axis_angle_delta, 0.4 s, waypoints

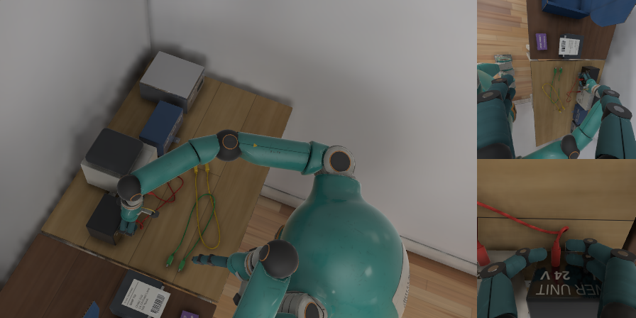R 614 69 848, 4 1 -100, -6 100 1, 26, tips 0 -22 129, 12 21 131, -12 21 131. L 278 227 1185, 38 0 -92, 92 0 38, 126, tips 0 75 145, 12 -74 147, -12 -74 147. Base. Camera 253 540 2221, 8 -51 -86, -94 -33 11

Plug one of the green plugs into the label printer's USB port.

right position: -1.3 0.0 2.3; gripper: 3.9; thumb: 0.0 -0.7 0.1; index: 0.0 0.7 0.0; middle: 0.0 0.7 0.0
left position: 0.0 0.0 0.0
base: 0.0 0.0 0.0
